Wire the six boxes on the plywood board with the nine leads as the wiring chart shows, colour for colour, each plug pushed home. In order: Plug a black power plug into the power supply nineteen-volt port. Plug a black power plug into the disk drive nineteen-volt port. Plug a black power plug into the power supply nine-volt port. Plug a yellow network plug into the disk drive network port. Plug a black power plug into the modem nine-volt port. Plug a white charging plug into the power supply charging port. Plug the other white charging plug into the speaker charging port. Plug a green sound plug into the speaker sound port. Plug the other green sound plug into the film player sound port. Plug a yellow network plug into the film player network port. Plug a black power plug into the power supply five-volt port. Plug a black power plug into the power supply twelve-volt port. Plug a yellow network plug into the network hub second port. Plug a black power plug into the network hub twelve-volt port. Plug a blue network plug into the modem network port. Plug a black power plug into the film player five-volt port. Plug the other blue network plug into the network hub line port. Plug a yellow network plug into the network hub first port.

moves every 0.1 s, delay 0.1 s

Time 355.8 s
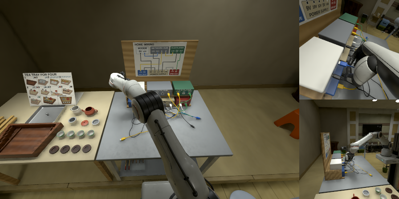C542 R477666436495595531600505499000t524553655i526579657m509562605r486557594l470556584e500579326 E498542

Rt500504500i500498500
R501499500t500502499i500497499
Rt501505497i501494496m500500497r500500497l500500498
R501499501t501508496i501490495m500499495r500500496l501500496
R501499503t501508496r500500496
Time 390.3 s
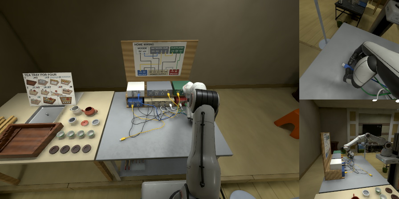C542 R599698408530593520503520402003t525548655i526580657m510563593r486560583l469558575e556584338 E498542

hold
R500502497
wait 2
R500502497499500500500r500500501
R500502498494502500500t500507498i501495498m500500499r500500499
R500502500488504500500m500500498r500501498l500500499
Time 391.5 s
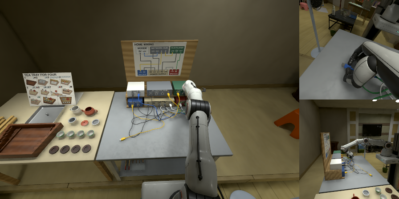C542 R599698407530595499494500400003t525548655i526580657m510563590r486561580l469559573e557605345 E498542

R500505497t500503499i499501499m499498510r500496505l501497507
R500504497t500501500i499504500m499500511r500497511l501497509
Rm500499510r500498510l500499505
R500503497i499503500m500500507l500500502
R500501497t499500501i500501500r500500503l501500502
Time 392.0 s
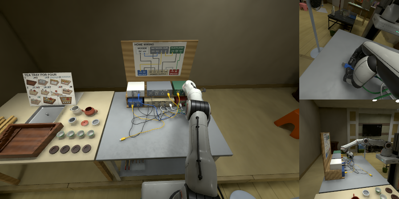C542 R599699406530595498494500400004t525548654i525585657m509562602r486557591l469556581e557605345 E498542

Rr500500502l501499504
R500500498i500499500l501500502
R500502497l500500502
R500502497
hold
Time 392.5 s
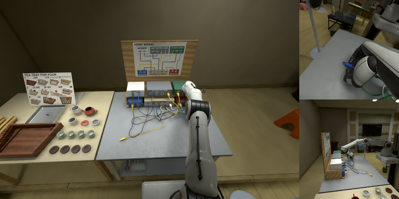C542 R599699406531595498494500400004t524548655i525586657m509561605r486557594l469556584e557604345 E498542

R499502498t500502500i500497500
Rt500504500i500495500
Rt500504500
Rt500499500i500499500
Rt500501499i500497499m500500499r500500499l501500499
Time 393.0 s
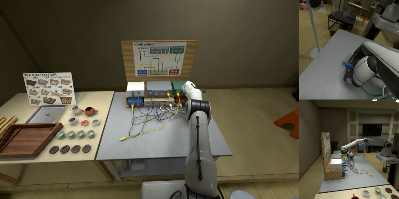C542 R599699406531595498494500400000t524551655i525583657m509561605r486557594l469556585e557604345 E498542

Rt501504498i501495498m500500496r500500496l501501496
Rm500500495
Rm500500495r500500496l501501496
Rt500504499m500500495r500500496l501501497
hold
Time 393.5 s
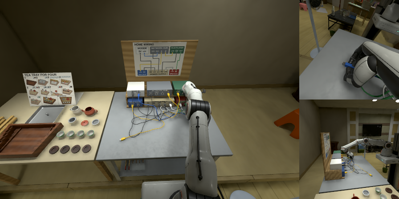C542 R599699406531595498494500400000t525551654i526581656m509562600r486557590l470557581e557604345 E498542

Rm500500496r500501496l500501497
Rm500500497r500500497
R500500499t500502500i500499499m500500499r500500499
R500499499t500496500i499505500m500500503r500500503l500499502
R500497498t500492501i499510500m500500507r499500506l501496505
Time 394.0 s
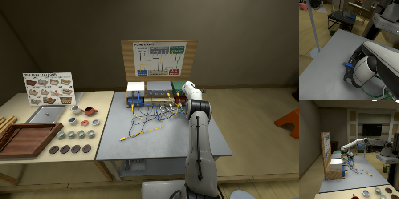C542 R599699406531595498494500400000t524551654i526581656m509562594r486557585l470558577e557604345 E498542

R500494498500499500500t500491501i499510500m500500505r500500504l501497505
R499490499498494500500i499506500m500500503r500500503l501498504
R498488499496488501500m500500505r500500503
R497488499494485501500l500500502
R496488499494484501500r500500502l500501502
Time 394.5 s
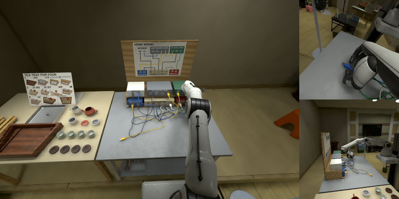C542 R599696405530595498503497400014t524541655i524592656m509561602r486557592l470555583e556600344 E498542

R493491499494485500500
R491491498493484500500
R490493498493484500500
R490494498494485499500
R493496499497491499500
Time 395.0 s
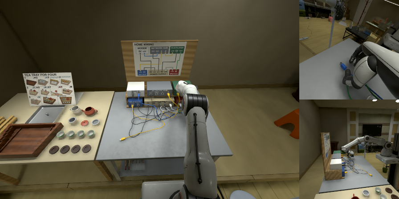C542 R595691405529595496536485408014t524541655i524592656m509561605r486557594l470555585e549591343 E498542

hold
hold
R501500499499500500500
hold
R500499499
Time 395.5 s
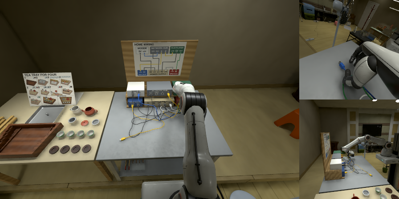C542 R593691405530595495541482411014t524541655i524592656m509561605r486557594l470555585e548591343 E498542

Rt500502500i500499500
R500500500501505503500t500501500
R502501502501511508500t500503499i500497499m500501497r500501497l500500497
R503502503500513511500t500502500i500497500m500501501r499500500l501500500
R503503503501514513500t500501499i500498499m499500500r499500500l500500499
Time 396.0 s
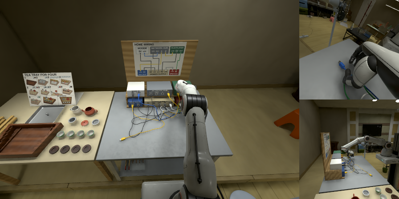C542 R593691405523597493533486407012t524543654i525591656m509562603r486557592l470555583e550594344 E498542

R502504502502514512500t500499500i500500501m500500502r500500502l500500501
R503504501503514512500t500499500i500499500
R502504501503513512500t500502499i500497499m500500498r500501498l501501498
R503504500504513512500t500501500i500499500m500500501r500500501l501500501
R503505499504514512500r500500501
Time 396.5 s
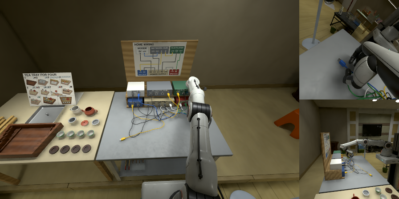C542 R593694407497600494508495400009t524545654i525588656m509562604r486557592l470556583e562611345 E498542

R503504499504513512500
R502506499504510509500
R501507499503506505500
R500505499
R499502499501501501500
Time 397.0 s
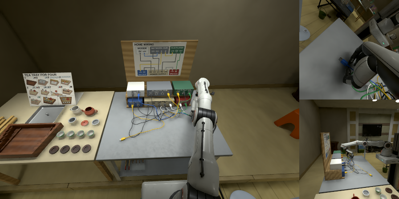C542 R593697407483599501493499400010t524544654i525589657m509562606r486557594l470555585e569618344 E498542

R499499499
hold
hold
Rt500501500i500498500
Rt500504500i501495500
hold
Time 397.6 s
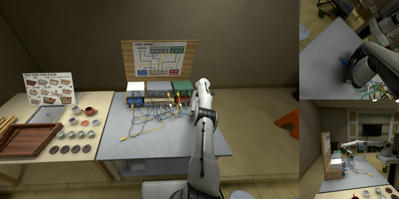C542 R593697408483598501492500400009t524545654i525588657m509562606r486557594l470555585e569617343 E498542

Rt500504500i501495500
Rt500503500i500495500
Ri500495500
Rt500503500i500495500
Rt500503500i501495500
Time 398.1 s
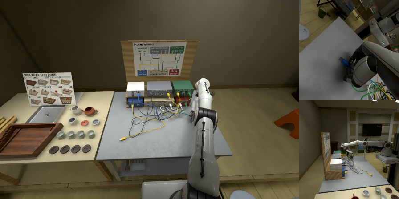C542 R593697408483598501492500400000t524550654i526580657m509562606r486557594l470555585e569617343 E498542

Rt500504500i501495500
Rt500504500i501495499
Rt500499500i500500499
Rt500502499i500497498m500500499r500500499l500500499
Rt500504498i500495498m500499495r500500496l500500496
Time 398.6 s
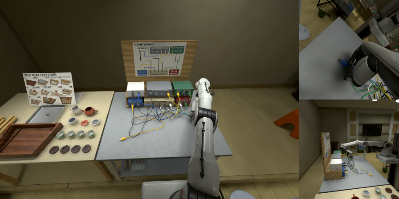C542 R593697408483598501492500400000t524552655i526577657m509562606r486557594l470555585e569617343 E498542

Rl501500496
Rm500500495r500500496l501501496
Ri501496498m500500495r500500496l501501496
R501498498502500499500t501504498r500500496
R500498498505501498500m500500496r500501496l500501497
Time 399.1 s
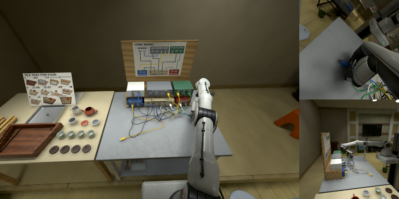C542 R593697407483599501493500400000t524552655i526575657m510561598r486557588l470556579e569617343 E498542

R499497498507502498500m500500496r500501496l500501497
R499497499508502498500m500501496l500501497
R499497499508502497500r499501497l500501498
R499496498511503496500m500502498r499502498
R499496498514504495500
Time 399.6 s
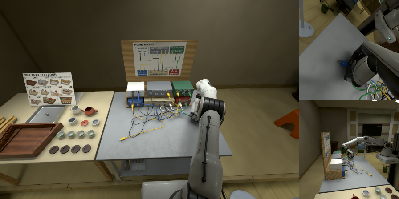C542 R593697408489598517489516402000t524553655i527575657m510563592r486559582l469558575e567591338 E498542

R499494498516505495500
R498494497517505495500
R499494497518505494500
R500494497518505494500
R500494497518505494500
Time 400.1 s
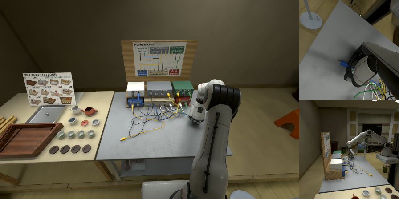C542 R594695409503588548483548414000t524553655i527575657m510563592r486559582l469558574e563567325 E498542

R499494498517504494500
R499494498517504494500
R499495498517505494500
R499496497513503496500
R499497498506501498500r500501499
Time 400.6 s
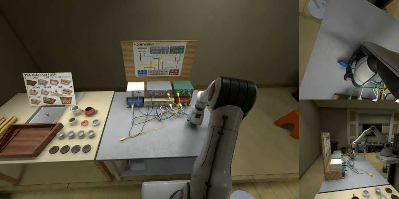C542 R594692410516568571482573434000t524553655i527575657m510563592r486559582l469558574e559555315 E498542

R500497499t500503499i500498499m500499501r500500501
R500497499t500498499i499505499m499501504r500499505l501499502
R500497498t500493500i498512500m499499510l501498508
R500497498t500497501i499510500m500499506r500498510l500498505
R500497499495498502500t500498501i499504501m500500504l500499503
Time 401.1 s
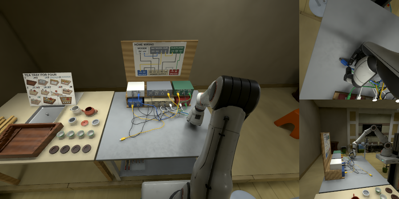C542 R594691409517567572482574435003t524549654i525583656m509563599r486559587l470556579e559554314 E498542

R501497501488496504500t500495500i499505500m500500503r500498504l500500502
R502498503484495506500t500493500i499506500r500500502
R502499502482495506500t500494500m500500503l500500503
R501500501482495506500m500500503
R501499501483495506500
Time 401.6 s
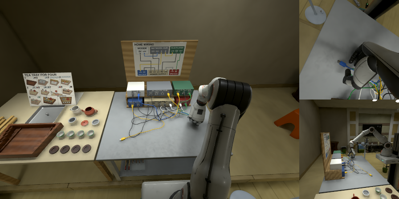C542 R594690409505584554483554417014t524542655i524592657m509562603r486557594l469556583e561561320 E498542

R501499501483495503500l501499501
R500499502483494498500
R499500502484494495500m500500501
R498500501484494493500
R499499501484493492500
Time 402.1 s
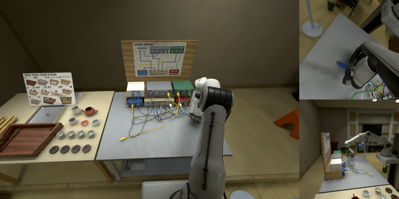C542 R594690408502597522494522403014t524541655i524592657m509562605r486557594l470555584e562581335 E498542

R498499502485493491500
R498500501486493491500
R498501500486492491500
R498500500486491490500
R498500500486491490500
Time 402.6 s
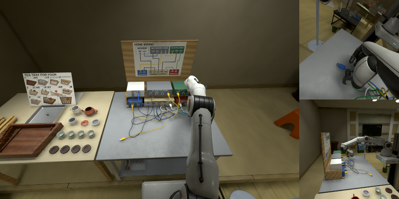C542 R594690407513599500509499400014t524541655i524592657m509562606r486557594l470555584e558596343 E498542

R497501500490494492500
hold
hold
hold
Ri500499500
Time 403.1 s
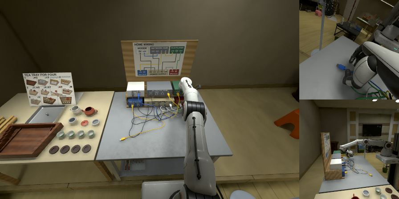C542 R594690407522597490515487402014t524541655i524592657m509562606r486557594l470555584e554607346 E498542

R500500499506502501500t500505500i501494500
R500500499513505503500
R500499499517507504500
R498500499518507504500t500498499i500499499
R498500499518506503500t500500499i500497498m500500498r500500498l500501499
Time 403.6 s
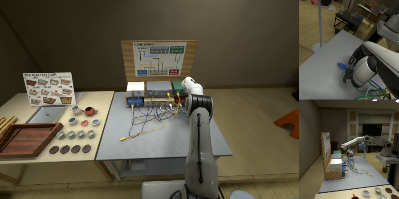C542 R593691408519598506508505400007t524546655i525587657m509562606r486557594l470555584e555594343 E498542

R499500499518506503500t500501500i500499500m499500500r499500500l500501500
R499501498518506503500t500501500i500498500r500500499
R499502498519506503500i500501501m500500501r500500501l500500501
R499502497519506502500t500501500
R500502497518506501500
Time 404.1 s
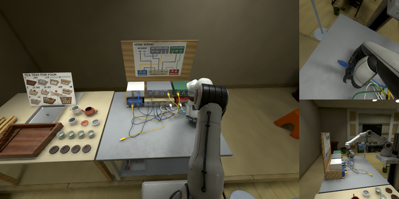C542 R593693410519590539494541409007t524546654i525586657m509562605r486557594l469556585e557570329 E498542

R500503498514504501500
R500504500509502501500
R501503500504501501500
hold
hold
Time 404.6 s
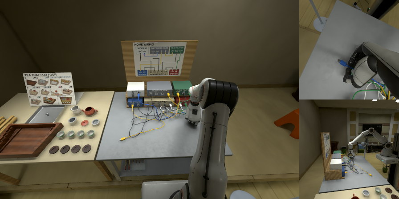C542 R593695411521583551489554417005t524547654i526585656m509562605r486557594l469556585e557564325 E498542

R500501499
Ri499501500
Rt500504500i500496500
Rt500505500
Ri500496500
Rt500503500i501496500
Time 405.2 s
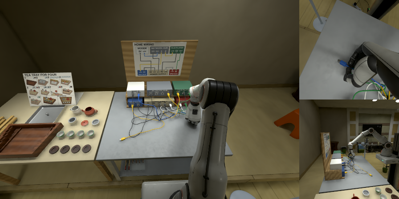C542 R593695411521584551489554416000t524551654i526582656m509562605r486557594l469556585e557565325 E498542

R500499500501500500500t500503500i501496500
Rt500503500i501496500
Rt500504500i500495500
Rt500504500
Rt500504500i499501500
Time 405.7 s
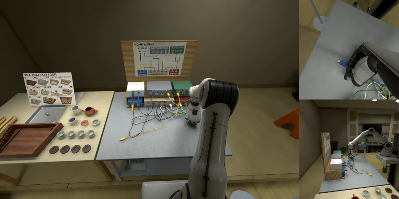C542 R593695411521583552489554417000t524555655i526577657m509562605r486557594l469556585e557564325 E498542

Rt500505500
Rt500505499
Rt500505499
Rt500505499
Rt501493499i500502499
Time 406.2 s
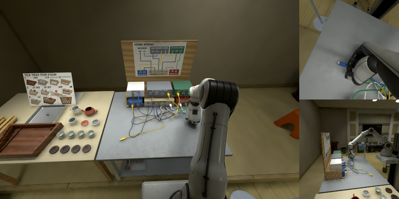C542 R593695411521583552489554417000t523559655i526580657m509562605r486557594l469556585e557564325 E498542

Rt501490499i500503499
Rt501489499
Rt500496500
R501500499t500501500i500501500
R501502500498500500500
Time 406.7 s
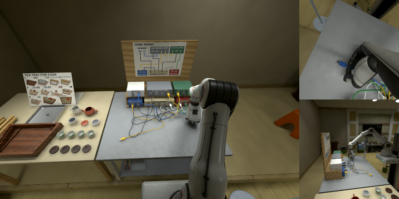C542 R593695411520583552489554417001t524549655i526582656m509562605r486557594l469556585e557564325 E498542

R502502501t500506500i500496501
R501502501499500500500
Rt500505500i500496501
Rt500504500i501495500
Ri500499500
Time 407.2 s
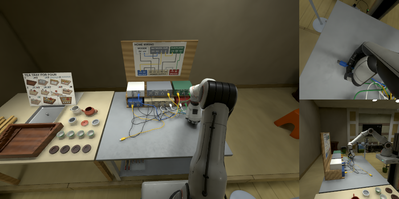C542 R594696411520585549489552415000t524555655i526578657m509562605r486557594l469556585e558566326 E498542

Rt500504500
Rt500502498i500497498r500500499
Rt501504497i501495497m500500496r500501496l501500497
Rr500500496l501501496
Ri501495498m500500495r500500496
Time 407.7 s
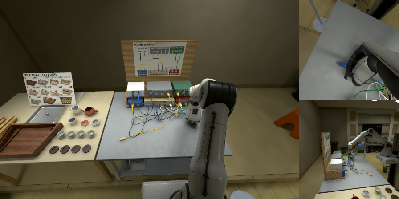C542 R594696411520584550489552415000t524556655i527576657m509562603r486557592l470556583e558566326 E498542

R500499499497498500500t500503499i500497499m500500495r500500496l501501496
R500497498491495501500t500502499r500500496
R500495497486493502500m500500496r500501497l500500497
R500495496484493503500m500500498
R500496496483493502500
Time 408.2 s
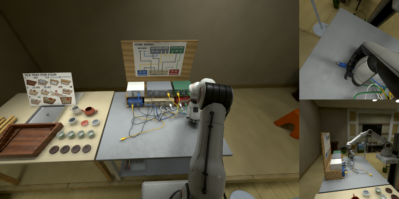C542 R593695410515591538495539408000t524555655i526576657m509562596r486558586l470557578e558570329 E498542

R500496497483493502500t501503498r499501499
R500496497483493502500t501504498i501496498m500500499r499501498l501501499
R500497496484493502500m500501498r500501497l500501498
R499497496484493502500m500501497r500501497
R499496496483492502500m500501497r500501498l500501498
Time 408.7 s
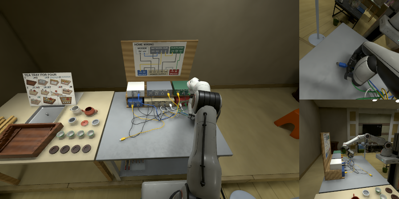C542 R593693406506600506509506401000t525555655i527575657m509563594r486559583l469558576e559590340 E498542

R499497497485493501500r500501498
R499498497487495501500
R499497496488495501500
R499499497491496500500
R498501498m500500499
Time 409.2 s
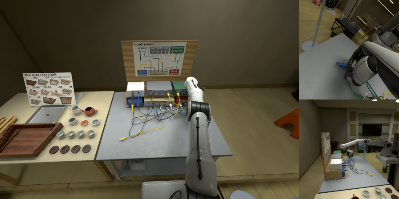C542 R592691404503599485519485403000t525555655i527575657m509563592r486560582l469559574e558607345 E498542

Rt500503498i500497498m500499500r499500500l501499500
R500498498499500500500t500498499i499504499m500500503r500499503l501499502
R501497498501500500500t500491501i499511500m499499511r500498510l501497508
R501498498505502499500t500488502i498513500m499499507r500498509l500498506
R499498498509503499500t500491501m500500504r500500505l500499503
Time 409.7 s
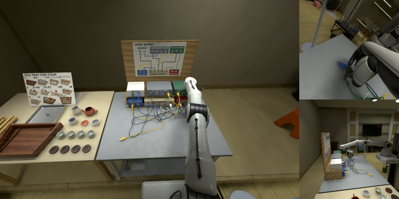C542 R592691403504599484520484403001t524550655i526583656m509562599r486558588l470556579e558611346 E498542

R499498499512504499500t500496499m500500503r500500503l500500502
R499497499514505499500t500499499r500500503
R499497498515506498500m500500503l501500502
R499497499511505499500m500500503l501500502
hold
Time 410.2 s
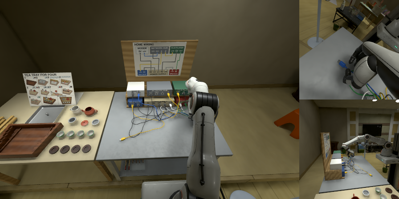C542 R592691404507599507510507401011t524544655i525590656m509562604r486558594l470556583e558586339 E498542

hold
hold
hold
R504501498500507498500i500501500
R508503497501515496500
